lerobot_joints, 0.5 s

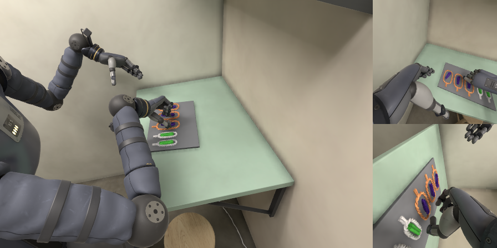R joints 47 21 -69 115 8 -78 2, 527 4 35, 60 -31 -74, 48 88 2, 17, tips 17 24 107, 17 70 108, 7 44 74, -10 40 66, -21 39 59. L joints 10 39 12 130 66 -86 53, 457 231 143, 3 -69 -72, -99 -14 9, 96, tips 15 12 123, 21 -106 124, 4 -106 125, -13 -107 122, -28 -104 102. Torso joints 476. Base. Camera 324 -533 491, 34 69 -65, 86 -51 -10
{"right_j1.pos": 47.5, "right_j2.pos": 21.1, "right_j3.pos": -68.8, "right_j4.pos": 115.1, "right_j5.pos": 8.3, "right_j6.pos": -78.0, "right_j7.pos": 2.3, "right_grip.pos": 18, "right_thumb_x.pos": 17.0, "right_thumb_y.pos": 24.4, "right_thumb_z.pos": 106.7, "right_index_x.pos": 16.9, "right_index_y.pos": 69.6, "right_index_z.pos": 107.6, "right_middle_x.pos": 6.6, "right_middle_y.pos": 43.8, "right_middle_z.pos": 74.1, "right_ring_x.pos": -9.5, "right_ring_y.pos": 40.4, "right_ring_z.pos": 65.7, "right_little_x.pos": -21.2, "right_little_y.pos": 39.5, "right_little_z.pos": 59.3, "left_j1.pos": 10.2, "left_j2.pos": 38.8, "left_j3.pos": 12.3, "left_j4.pos": 129.8, "left_j5.pos": 65.8, "left_j6.pos": -86.3, "left_j7.pos": 53.0, "left_grip.pos": 100, "left_thumb_x.pos": 15.0, "left_thumb_y.pos": 12.0, "left_thumb_z.pos": 123.1, "left_index_x.pos": 21.1, "left_index_y.pos": -105.6, "left_index_z.pos": 124.2, "left_middle_x.pos": 4.0, "left_middle_y.pos": -106.2, "left_middle_z.pos": 125.3, "left_ring_x.pos": -12.6, "left_ring_y.pos": -106.9, "left_ring_z.pos": 121.5, "left_little_x.pos": -28.2, "left_little_y.pos": -104.4, "left_little_z.pos": 102.2, "t1.pos": 476.1, "forward.pos": 0.0, "left.pos": 0.0, "turn_left.pos": 0.0}

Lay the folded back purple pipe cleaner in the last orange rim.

{"right_j1.pos": 52.5, "right_j2.pos": 25.1, "right_j3.pos": -63.4, "right_j4.pos": 131.9, "right_j5.pos": 17.3, "right_j6.pos": -93.2, "right_j7.pos": 2.7, "right_grip.pos": 41, "right_thumb_x.pos": 14.2, "right_thumb_y.pos": 9.4, "right_thumb_z.pos": 115.6, "right_index_x.pos": 15.2, "right_index_y.pos": 83.8, "right_index_z.pos": 116.4, "right_middle_x.pos": 6.6, "right_middle_y.pos": 43.9, "right_middle_z.pos": 73.8, "right_ring_x.pos": -9.6, "right_ring_y.pos": 40.3, "right_ring_z.pos": 65.2, "right_little_x.pos": -21.0, "right_little_y.pos": 39.5, "right_little_z.pos": 58.9, "left_j1.pos": 10.2, "left_j2.pos": 38.8, "left_j3.pos": 12.3, "left_j4.pos": 129.7, "left_j5.pos": 65.7, "left_j6.pos": -86.2, "left_j7.pos": 53.0, "left_grip.pos": 100, "left_thumb_x.pos": 15.0, "left_thumb_y.pos": 12.0, "left_thumb_z.pos": 123.1, "left_index_x.pos": 21.1, "left_index_y.pos": -105.6, "left_index_z.pos": 124.2, "left_middle_x.pos": 4.0, "left_middle_y.pos": -106.2, "left_middle_z.pos": 125.3, "left_ring_x.pos": -12.6, "left_ring_y.pos": -106.9, "left_ring_z.pos": 121.5, "left_little_x.pos": -28.2, "left_little_y.pos": -104.4, "left_little_z.pos": 102.2, "t1.pos": 476.2, "forward.pos": 0.1, "left.pos": 0.0, "turn_left.pos": 0.0}
